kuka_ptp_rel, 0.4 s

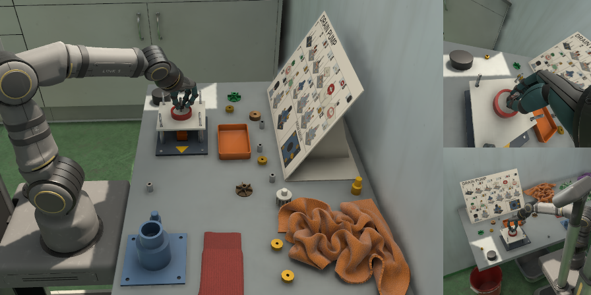R joints 2 -14 39 120 31 37 -17, 323 299 101, -14 14 -98, 76 65 -2, 11, tips 13 28 105, 18 51 106, 3 52 104. Torso joints 374. Base. Camera 410 -754 809, 1 77 -63, 100 -3 -1

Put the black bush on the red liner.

PTP_REL {A1 -0.16, A2 0.46, A3 0.17, A4 0.57, A5 0.02, A6 -1.01, A7 -0.16}
GRIP(0.0)
